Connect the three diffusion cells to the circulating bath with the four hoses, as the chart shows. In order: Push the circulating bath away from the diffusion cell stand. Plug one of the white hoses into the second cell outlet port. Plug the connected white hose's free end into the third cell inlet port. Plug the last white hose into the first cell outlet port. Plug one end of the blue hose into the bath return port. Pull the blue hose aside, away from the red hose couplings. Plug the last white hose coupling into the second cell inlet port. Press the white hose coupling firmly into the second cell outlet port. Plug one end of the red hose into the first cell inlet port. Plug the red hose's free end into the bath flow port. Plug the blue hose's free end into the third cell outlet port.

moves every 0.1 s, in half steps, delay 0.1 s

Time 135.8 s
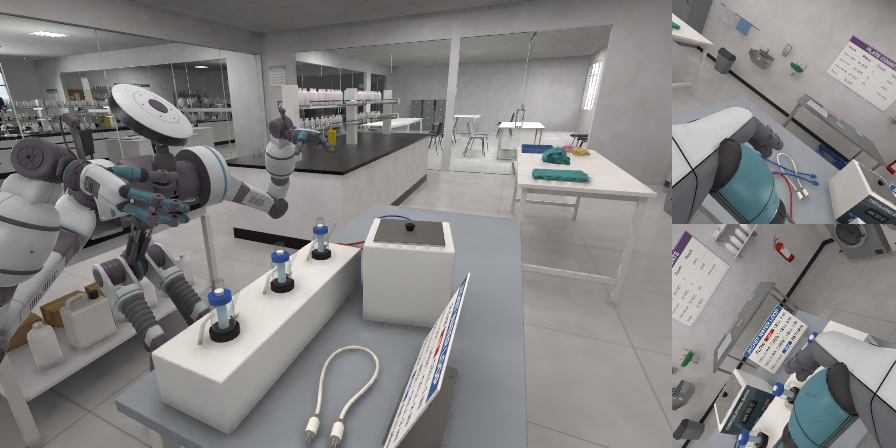C519 R414544433582524552544534417119t521486652i530630654m506630655e305621399 L479547600517545412402498480119t521513652i530370654m506370654e418626689

hold
Li499500500m500502500
Li497500500m500524498
Li494500500m500554482
Li493500499m502567454
Lm503549448
Lm502521463
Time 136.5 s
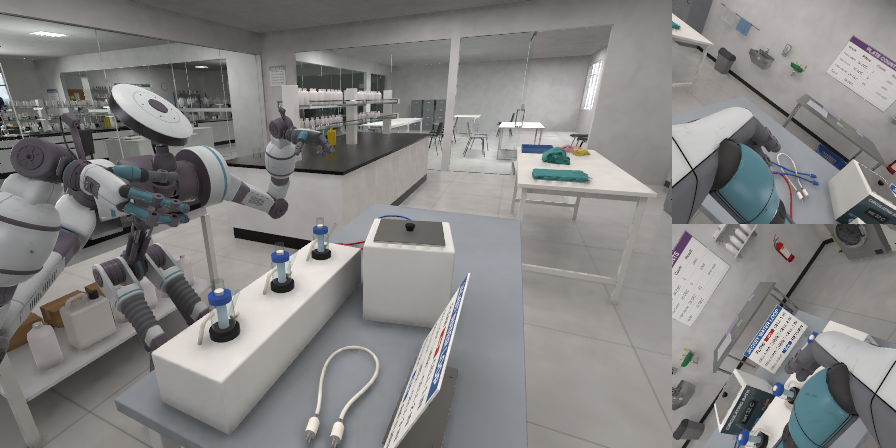C519 R414544433582524552544534417119t521486652i530630654m506630655e305621399 L479547600517545412402498480090t521514652i523373654m507435623e418626689

hold
Lm500502492
Lm500501494
Ri499500500m500498500
Ri497500500m500476498
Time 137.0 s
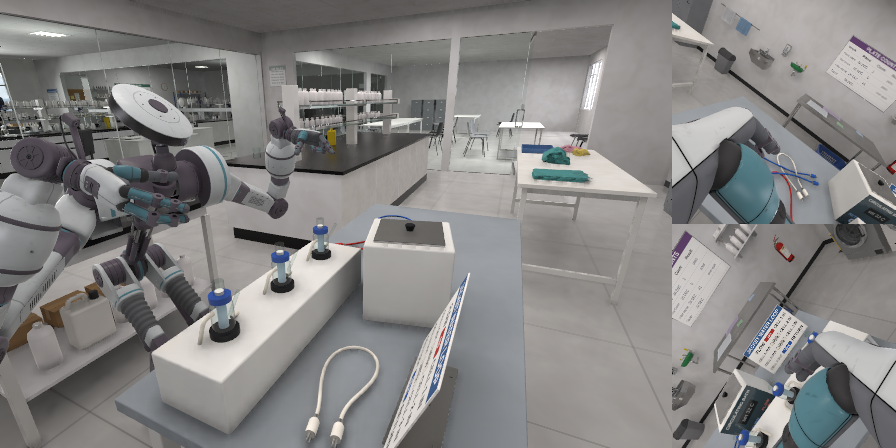C519 R414544433582524552544534417119t521486652i530630654m506630655e305621399 L479547600517545412402498480083t521514652i522375654m508446594e418626689

Ri494500500m501446482
Ri493500499m502433454
Rm502451448
Rm502479463
hold
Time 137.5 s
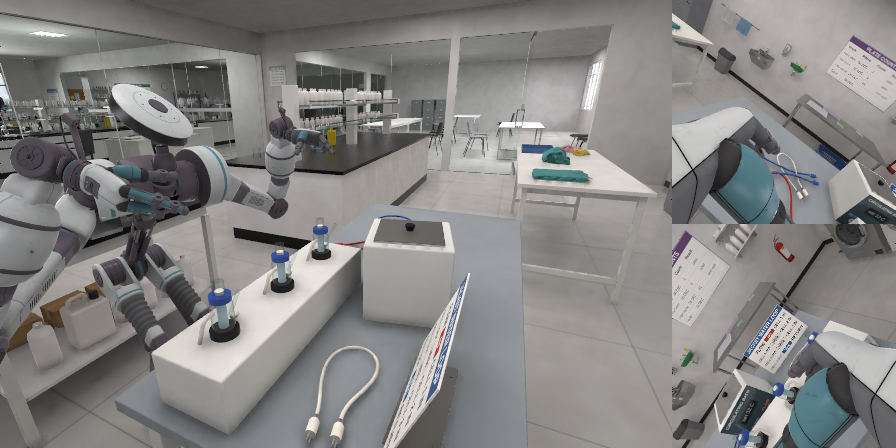C519 R414544433582524552544534417084t521486652i522626654m508556602e305621399 L479547600517545412402498480083t521514652i522375654m508446593e418626689

Rm501498492
Ri499499500m500499494 Li499501500
R500496500t500503501i499496500 L500496500t500497501i499504500
R500490500t500507501i500493500 L500490500t500493501i500507500
R500490500t500510501i500493499 L500490500t500490501i500507499
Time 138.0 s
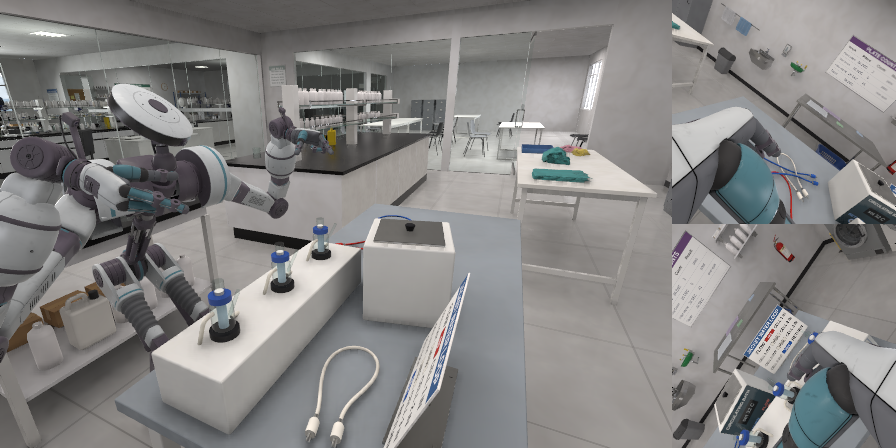C519 R414543433582524552544534417079t521488652i521619656m508554593e306621399 L479546600517545412402498480079t521512652i521381656m508446593e418626689

Rt500511501i500493499 Lt500489501i500507499
Rt500510500i500493499 Lt500490500i500507499
Rt500510500i500492500 Lt500490500i500508500
Rt500511500i500490496 Lt500489500i500510496
Rt500510499i501489491 Lt500490499i501511491
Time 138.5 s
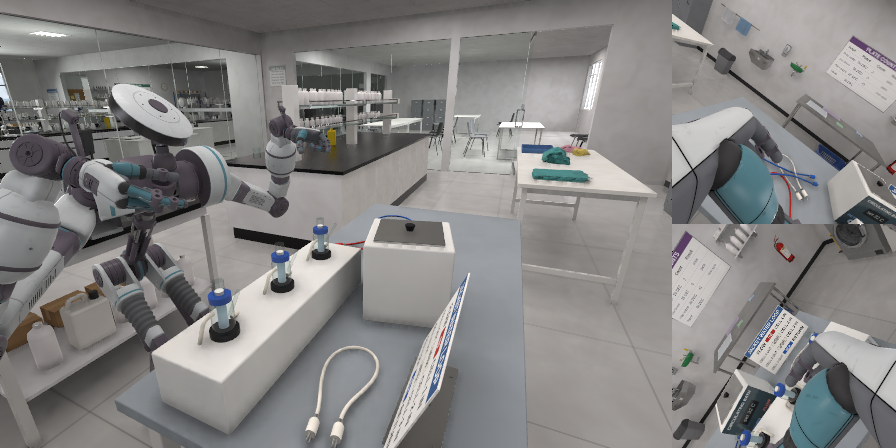C519 R414543433582524552544534417053t522506653i522605654m508554593e306619398 L479545600517545412402498480053t522494653i522395654m508446593e419624689

Rt500510493i502490485 Lt500490493i502510485
R500492500t502510486i503491484e474478496 L500492500t502490486i503509484e503494499
R499476502t502510483i502491490e445446491 L497478501t502490483i502509490e503482497
R496460500t502506487i502491496e432420493 L497462501t502494487i502509496e505466498
R495450502t500507492i501490499e436410494 L497450501t500493492i501510499e507454498
